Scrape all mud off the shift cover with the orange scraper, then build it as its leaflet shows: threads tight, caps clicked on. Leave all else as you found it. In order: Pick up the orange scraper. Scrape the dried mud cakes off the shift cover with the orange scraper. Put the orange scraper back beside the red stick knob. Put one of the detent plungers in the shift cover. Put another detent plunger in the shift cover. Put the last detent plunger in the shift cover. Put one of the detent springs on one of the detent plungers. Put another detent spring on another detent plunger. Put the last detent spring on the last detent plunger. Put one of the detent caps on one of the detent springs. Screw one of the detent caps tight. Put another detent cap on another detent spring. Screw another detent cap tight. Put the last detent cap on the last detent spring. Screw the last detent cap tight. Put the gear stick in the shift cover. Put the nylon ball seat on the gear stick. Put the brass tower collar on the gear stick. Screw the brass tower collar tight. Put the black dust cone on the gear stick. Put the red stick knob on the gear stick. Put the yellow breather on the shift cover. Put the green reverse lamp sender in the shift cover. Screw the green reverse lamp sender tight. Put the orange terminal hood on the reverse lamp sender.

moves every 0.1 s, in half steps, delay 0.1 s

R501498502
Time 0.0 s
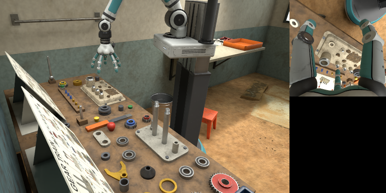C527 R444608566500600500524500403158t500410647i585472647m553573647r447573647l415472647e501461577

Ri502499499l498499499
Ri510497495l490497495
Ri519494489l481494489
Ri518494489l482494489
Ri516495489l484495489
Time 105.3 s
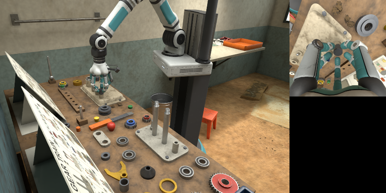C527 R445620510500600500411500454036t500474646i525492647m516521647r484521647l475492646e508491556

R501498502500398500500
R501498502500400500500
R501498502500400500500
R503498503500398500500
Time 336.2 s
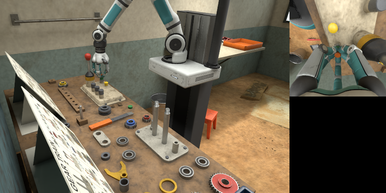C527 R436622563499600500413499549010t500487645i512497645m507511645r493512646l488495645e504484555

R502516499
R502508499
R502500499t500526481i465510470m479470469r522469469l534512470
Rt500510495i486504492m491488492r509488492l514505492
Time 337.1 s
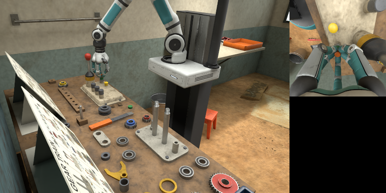C527 R436621563500600499413500549015t500485646i514497646m509513646r491514647l485494646e505484555

Rt500493500i507497499m504505499r496505499l494498499
Rt500490501i509496501m506507500r495507500l491498500
Rt500493502
Rt500497501i504498502m503503501r497503501l496499501
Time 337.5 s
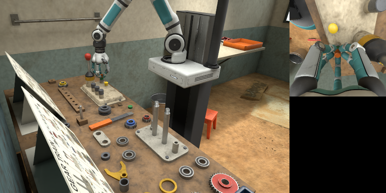C527 R436622563500600500413500549025t500479645i519494645m511516645r488517646l481493645e505484555

R501488502l499500501
R501470502
R508454504t500496500i504499500m502503500r498503500l496499500
R520444508t500493500i507498500m504506500r496506500l493498500
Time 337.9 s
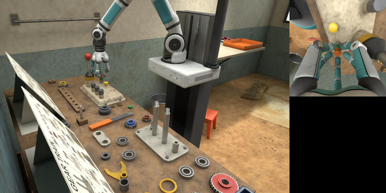C527 R436619563500600499413500549033t500476647i523493647m514520646r486520647l477492646e507483555

R534436512t500490500i510497500m506509500r494508500l490497500
R546432516t500489500i511496500m507510500r493509500l489496500
R552432520t500488500i511496500m507510500r493510500l489496500
R550436521t500491500i509497500m506508500r494508500l491497500
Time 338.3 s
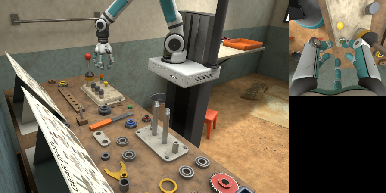C527 R442605565499600499413500549051t500466647i532490647m520527646r480527646l468490646e520478554

R542448517
R529464511501500497500r498502500
R517478507
R508490504
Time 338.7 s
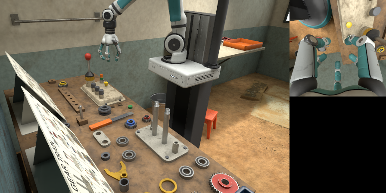C527 R451593569500600500413500549069t500457647i540487647m525535646r475535647l460487646e534475552

hold
hold
hold
hold
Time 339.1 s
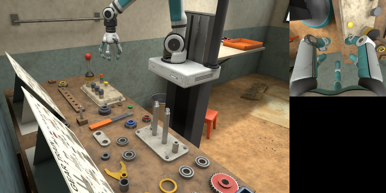C527 R452592569500600500413500549070t500457647i541487647m525535646r475535647l459487646e536474552

hold
hold
hold
hold
